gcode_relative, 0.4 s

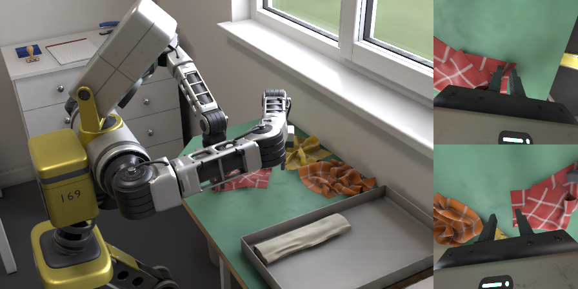R 515 3 61, 0 0 -100, -83 55 0, 40. L 355 57 14, 1 0 -100, -96 27 -1, 17. Base. Camera -151 -1078 875, 35 79 -50, 90 -44 -5

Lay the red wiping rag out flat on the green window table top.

T2 G91 G1 X-4.0 Y1.3 Z0.0 A-0.1 B0.3 C0.0 S11.2
